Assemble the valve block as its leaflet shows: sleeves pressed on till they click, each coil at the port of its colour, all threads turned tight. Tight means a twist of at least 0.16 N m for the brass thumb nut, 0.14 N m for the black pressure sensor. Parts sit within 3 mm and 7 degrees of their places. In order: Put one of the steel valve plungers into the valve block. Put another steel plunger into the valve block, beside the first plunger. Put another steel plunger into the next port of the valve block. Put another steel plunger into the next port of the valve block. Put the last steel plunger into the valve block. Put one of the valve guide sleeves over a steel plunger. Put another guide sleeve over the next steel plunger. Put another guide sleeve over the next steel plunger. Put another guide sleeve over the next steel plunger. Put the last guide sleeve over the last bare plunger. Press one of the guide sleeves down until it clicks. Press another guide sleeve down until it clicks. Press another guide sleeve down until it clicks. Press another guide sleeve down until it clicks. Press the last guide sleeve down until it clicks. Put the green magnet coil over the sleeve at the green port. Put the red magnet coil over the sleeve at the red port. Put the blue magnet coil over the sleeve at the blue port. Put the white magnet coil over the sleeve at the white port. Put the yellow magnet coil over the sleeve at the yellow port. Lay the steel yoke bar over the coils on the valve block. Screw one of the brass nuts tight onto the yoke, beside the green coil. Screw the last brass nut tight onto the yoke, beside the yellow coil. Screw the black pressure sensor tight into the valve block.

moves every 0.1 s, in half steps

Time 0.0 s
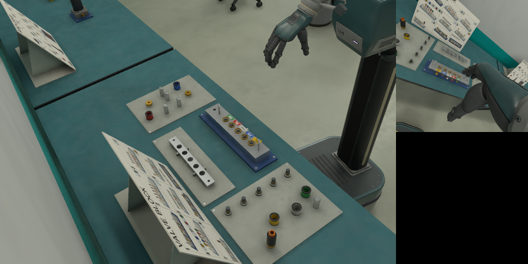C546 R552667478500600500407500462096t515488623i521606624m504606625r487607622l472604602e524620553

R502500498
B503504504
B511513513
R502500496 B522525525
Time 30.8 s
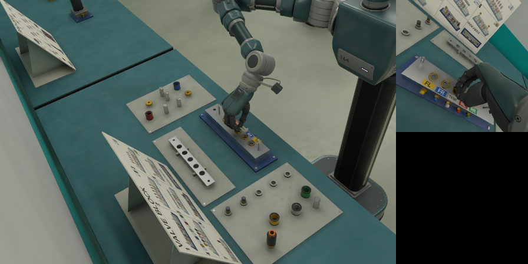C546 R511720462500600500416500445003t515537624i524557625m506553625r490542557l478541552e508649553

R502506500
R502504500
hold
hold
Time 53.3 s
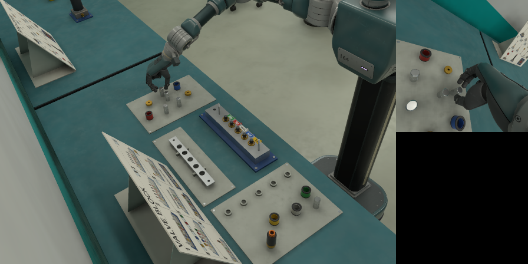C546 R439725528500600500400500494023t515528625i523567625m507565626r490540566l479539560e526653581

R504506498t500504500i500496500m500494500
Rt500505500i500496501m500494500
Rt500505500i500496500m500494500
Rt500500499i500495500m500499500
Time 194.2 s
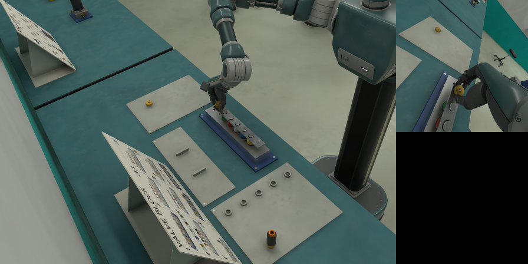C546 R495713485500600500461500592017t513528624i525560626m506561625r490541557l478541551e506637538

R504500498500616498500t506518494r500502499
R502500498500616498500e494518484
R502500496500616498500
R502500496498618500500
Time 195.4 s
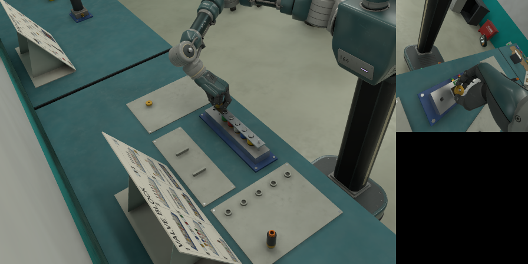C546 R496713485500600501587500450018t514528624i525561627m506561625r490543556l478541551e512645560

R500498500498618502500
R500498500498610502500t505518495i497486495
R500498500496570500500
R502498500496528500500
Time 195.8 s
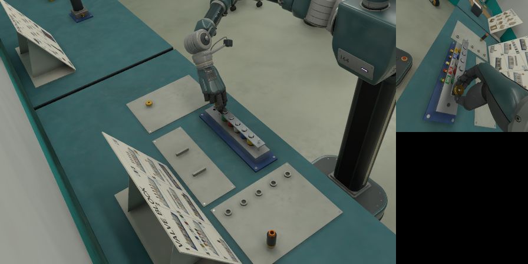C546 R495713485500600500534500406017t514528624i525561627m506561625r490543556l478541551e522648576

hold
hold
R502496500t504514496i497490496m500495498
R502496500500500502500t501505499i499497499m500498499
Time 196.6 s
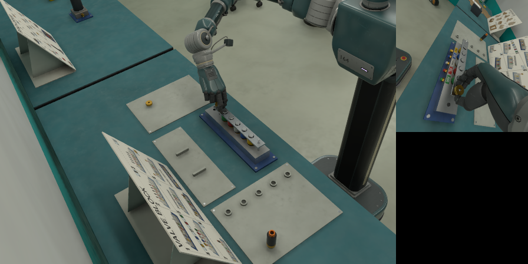C546 R495713485499600501543501410023t514526624i525564627m506564626r490543556l478541551e521648574

R502498496498390500500t500495500i500505499m500505499r500499501l500499501
R502498498498386500500t501496500i499510498m500507499r500499502l501497503
R504500500500384500500t501499500i499507499m500505500r500498506l500498505e455488406
R504498498500384500500i499502500r500499504
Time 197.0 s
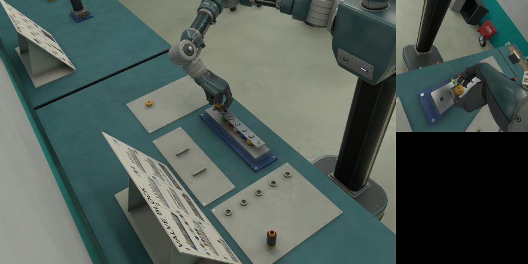C546 R495713485500600499595500469034t515522624i524572625m506570625r490542559l479539554e510645556

R502498498500384500500r500499506l500500502
R502500500502384500500r500499505l500501503
R502500500502384502500r500499503
R504498500500386502500r500500502e490484446
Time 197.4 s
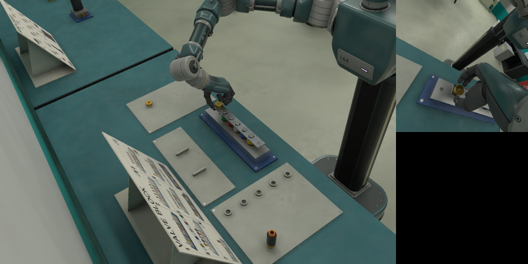C546 R495713485501600499587500550032t515523624i524571626m506571625r490540565l478540558e505644540

R504498500500386502500l501500501e496468454
R502498500500384502500e500462464
R502500500500384502500
R502500502500386502500l500499501e504478500
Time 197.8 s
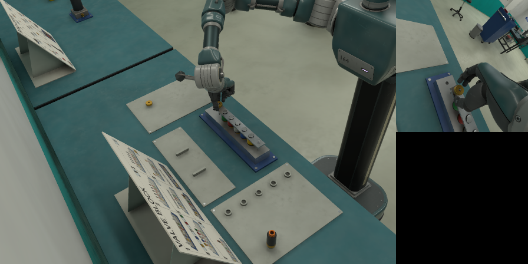C546 R495712485501600499521500598032t515523624i524571626m506571625r490540566l479540559e505637534

R502500502500386502500
R502498500500386502500
R502498500500386502500
R502498500500386500500
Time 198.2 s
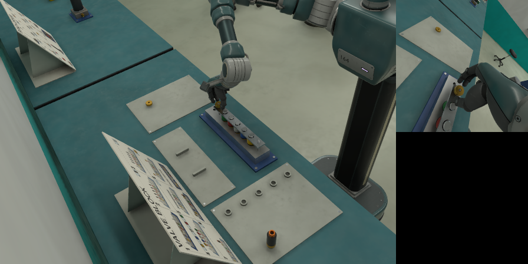C546 R495712485500600500442500582032t515523624i524571626m506571625r490540566l479539559e507634540

R502498498500386500500
R502500498500384502500e533522604
R502500498498384502500e545550622
R502498500498386500500
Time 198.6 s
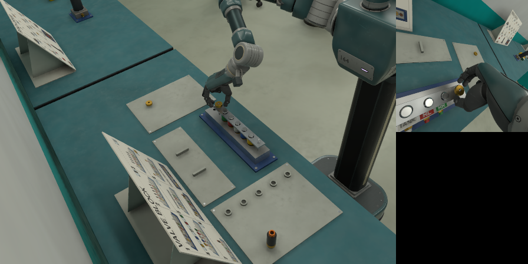C546 R495713485501600501401501512032t515523624i524571626m506570625r490540566l479539559e513639560

R500498502500392502500
R502498500498398502500
R502498498498406500500
R500498500498414498500
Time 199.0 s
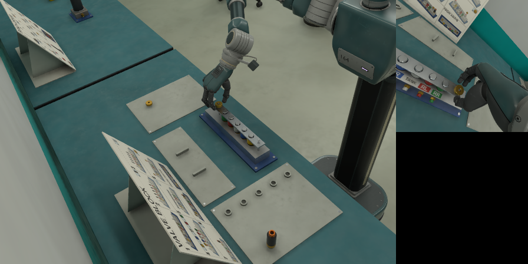C546 R496712485500600502419501441032t515523624i524571626m506570625r490540566l479539559e525646579

R500500500498422500500
R500498498496448500500
R500498498496478500500
hold
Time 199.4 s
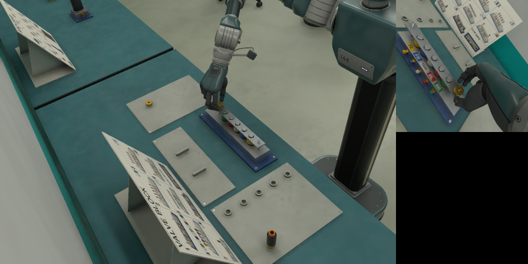C546 R495712485499600500447500415032t515523624i524571626m506570625r490540566l479539559e529649584

hold
R502500500t500501500i500497500m501499500
Rt500504500i500494500m501496500
R502500500t500504500i500494500m500496500
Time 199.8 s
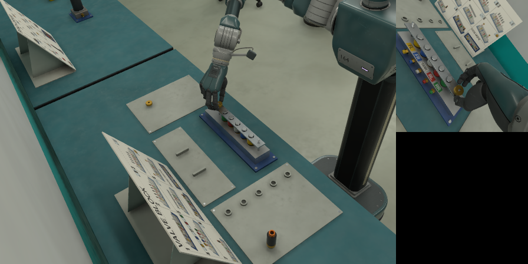C546 R495713485500600500447500415027t515526624i524567626m507568625r490540566l479539559e529649584

Rt500504500i500494500m500495500
Rt500504500i500494500m500495500
Rt500499500i500498499m500495500
Ri500499499m500495500
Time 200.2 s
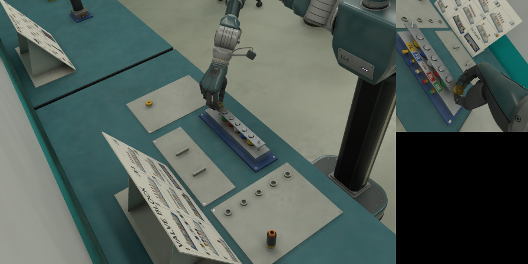C546 R495713485500600500447500415022t515526624i524563626m506562625r490540566l479539559e529649584

Rm500498500
Rt501508499i499494499m500498499r500500499
R504500500502504500500t501513497i499492498m499496497r500500497l501500497
R504500500502532500500m499496498
R504500500502562500500t501512497i499492498m500495498r500500497e486508488
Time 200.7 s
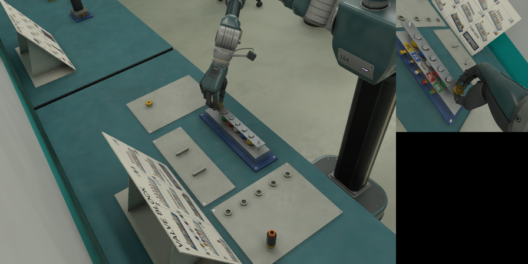C546 R495713485500600501440500420019t514528624i524562626m506561625r490540564l479539557e528649583

R504500500500582500500i498492498r500500497l501501497
R502500500500594500500t503512497i498491497m500494498
R502500498500602500500t503514497i498490497r500500497l500500498
R504500498500610500500t503516495i498489496m500493497r500500497l500500498
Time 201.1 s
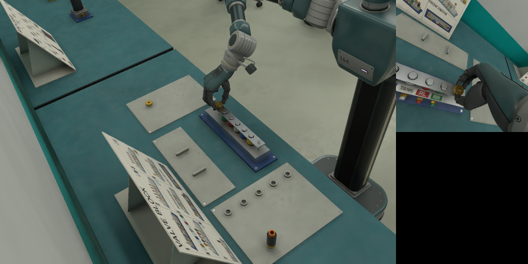C546 R495713485501600500404501472018t514528624i524562625m506561625r491540560l479540554e520647574

R504500498502614500500i498490497l500500498
R504500500502616500500t504517495r499501498l500501498
R504500498502616500500r499501498e453496394
R504502498502616498500e467472398
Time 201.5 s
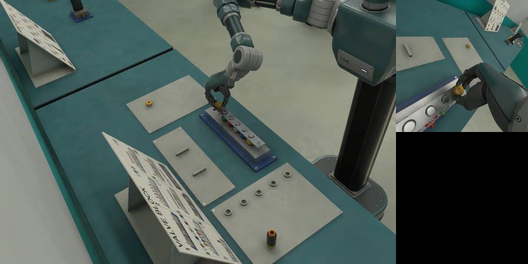C546 R495713485500600499415500552018t513528624i524561625m507561624r490541558l479540552e508645552

R504502498502616498500e479452406
R504500498502616498500t505517495m499494498r500501499l500501499e489456422
R502500498502616498500
R502500498500616498500
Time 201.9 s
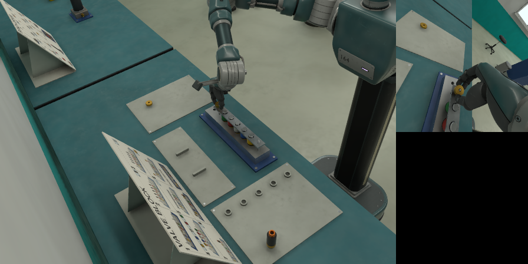C546 R495713485500600500480500598018t513529624i524561625m506561625r490542556l478541551e505638536

R502500498500616498500t506516496r500502499
R502500498500616498500
R502500498500618498500
R500500498498618500500
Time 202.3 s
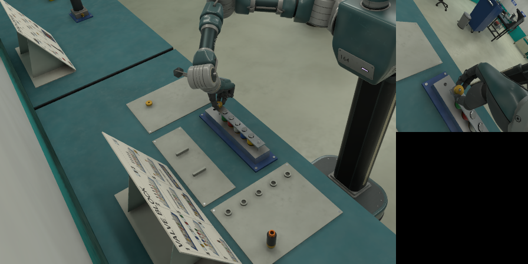C546 R496713485500600501559499581018t514529624i524562626m506561625r490543556l478541551e504643536

R500500498498616500500e508512544
R500500498498616500500
R500498498498618500500
R500498500498618500500i497489496
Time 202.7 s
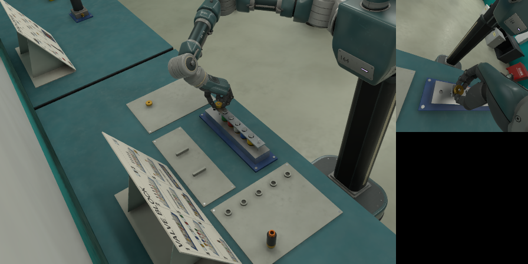C546 R496713485500600501599500511018t514529624i525562626m506561625r490543556l478541551e507645547

R500500500498618500500e533504588
R500500500498618500500
R500498500498618502500
R500500500498618502500
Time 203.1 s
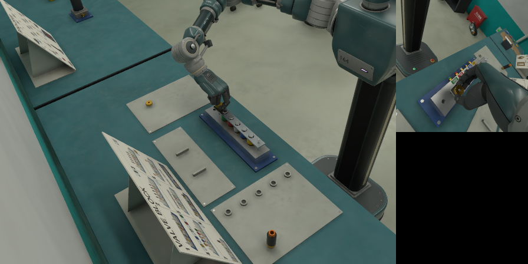C546 R495713485500600501575501433018t514529624i523562625m506561625r490543556l478541551e515646565

R500498500496610500500
R500498500496570500500
R502498500496528500500
hold
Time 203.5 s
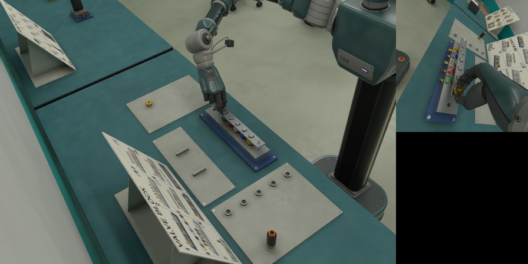C546 R495713485500600500532500405018t515529624i523562626m506561625r490543556l478541551e522648576

hold
R502496500500500502500t503512497i499491498m500496499
Rt501504499i500497499m500499499
Rt500499500i499500500m500501500
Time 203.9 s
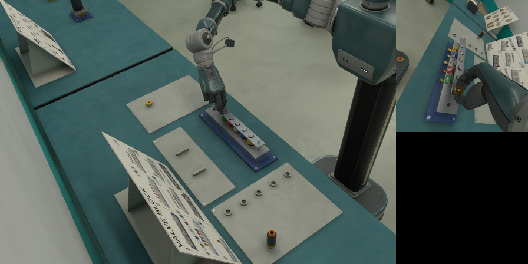C546 R495713485500600500532500405019t515529624i524563626m506561625r490543556l478541551e522648577

R502496500500494500500t500499500i499501500
R502496500500456500500t500498500i499501500m500502500
R502498498500414500500t500498500i500502500m500502500e457486440
R504500498500392500500t500495500i500506499m500506499r500499501l500499501
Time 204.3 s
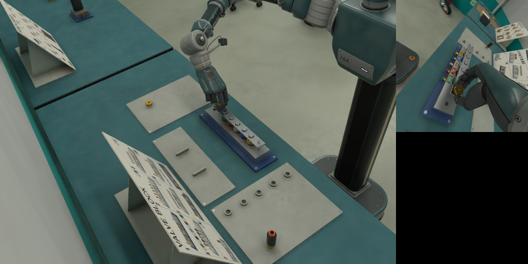C546 R495713485500600500559500419024t515526624i523566626m506564625r490543556l478541551e518647571

R504498498500388500500t500497500m500507500r500499502l501498503
R504498498500386500500i500503499m501505500r500498506l500498505
R504498500500386500500r500499504e461492408
R504500500500388500500r500497504l500500502
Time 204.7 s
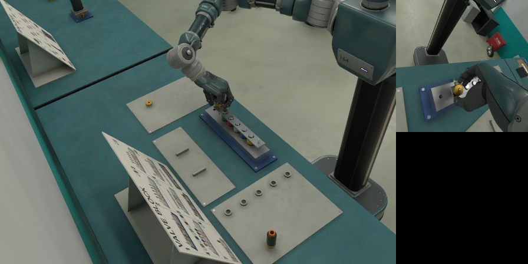C546 R495712485500600499599500487032t515523624i523570625m506571625r490541561l478539555e509646552

R504500500502388502500r500498503l500501503
R504500500502388502500r500499503e483492430
R504498500502386502500l501500502
R504500500500386502500r500500502l501500501e494468448
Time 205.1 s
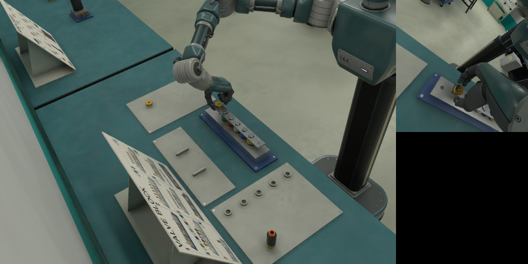C546 R496712485501600499578500563032t515523624i523570625m507571625r490539564l478540558e505644538

R502500500500388502500r500501502
R502498502500388502500l500499501e502468480
R502498502502388502500
R502498502502388502500
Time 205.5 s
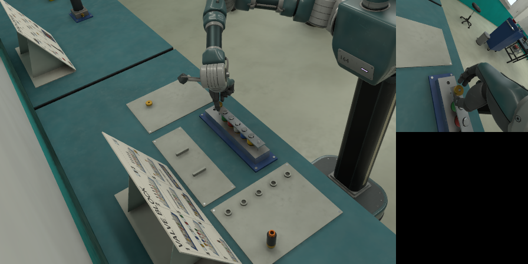C546 R495712485501600500508500600032t515523624i523570625m507571625r490540566l479539559e505637534

R502500500500388502500
R502500500500388500500e512482538
R502500500500388500500
R502498500500388502500e519504578
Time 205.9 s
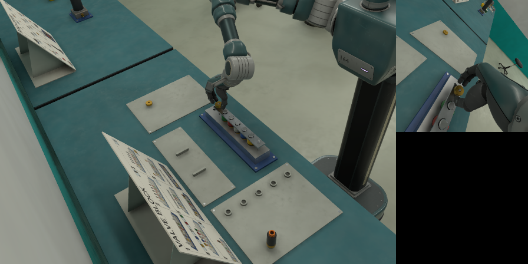C546 R495713485501600500433500574032t515523624i523570625m507571625r490540566l478539559e507634542

R502498500498388502500
R502498500498390500500e539532612
R502498498500396500500e547550618
R502498500500434502500
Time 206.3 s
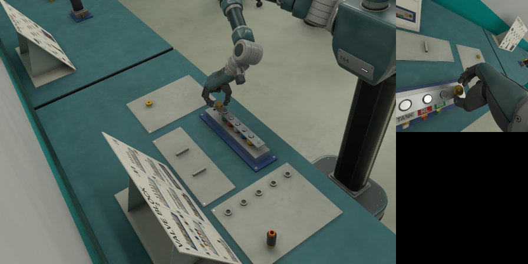C546 R495712485501600501400501504032t515523624i523570625m507571625r490540566l478539559e514640563

R502500500500474502500
hold
R502500498
Rt500503500i500499500m500498500
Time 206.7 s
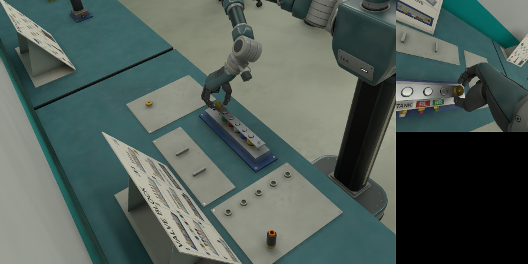C546 R495712485500600501400500492032t515523624i523570625m507571625r490540566l478539559e516642566

R502500502t500505500i500497500m500495500
R502502500
R502502498t500504500i500497500m500495500
Rt500499500i500497500m500495500
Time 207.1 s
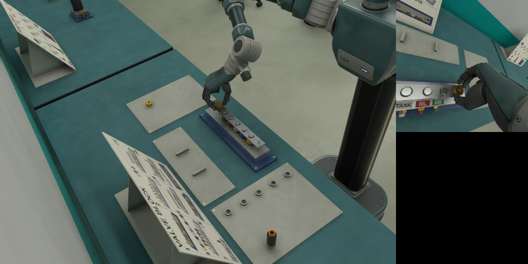C546 R495713485500600501400500493024t514527624i523567625m507565625r490540566l478539559e516642567

R502500498i500497500m500495500
Rt501499500i500497500m500495500
Ri500497500m500501500
Ri500497501m500501500
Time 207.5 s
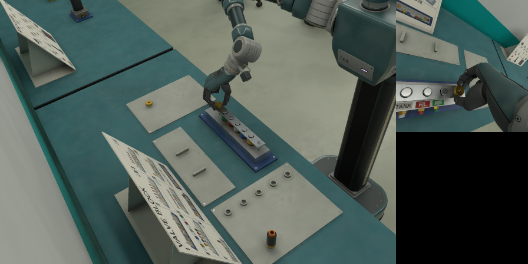C546 R495713485500600501400500493023t515525625i523563625m507562625r490540566l478539559e516642566

Ri500496501
R504500500500508500500t501507499i500499499m500497499
R504500500500544500500t501517496i499494497m499492497r500500497l501501498
R504500500500586500500t502525492i498489496m499488495
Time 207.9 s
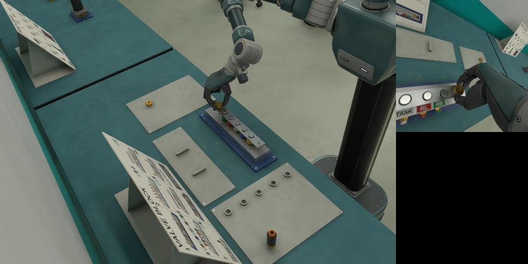C546 R495713485500600500401500513019t515529624i524563625m506562625r490540565l479539558e514641563

R502500498500608500500t502520494i498490497m499490496r500500497l501500497
R502500498500612500500t503521493i498489496m500489495r500500497l500500498e465496406
R502500500500612500500t504523492i498489496m500488495r500500497l500500498e475488414
R504500500502614498500t505526490i498487495m500486494r500500497l500500498e483482426
